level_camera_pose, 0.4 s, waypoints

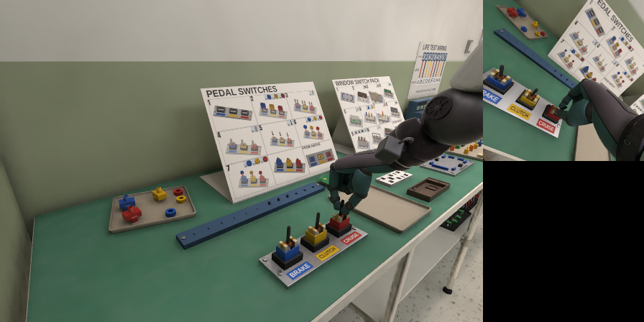R 197 265 435, -5 100 7, -57 -8 82, 0, tips 15 40 124, 16 56 125, 6 44 67, -10 42 59, -22 40 53. Base. Camera 330, 0 36 93, 100 0 0
R549566359495600507443492582000t500500500i500500500m500500500r500500500l500500500 B500500500

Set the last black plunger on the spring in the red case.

R549567359495600507443491581000t500501500i500499500
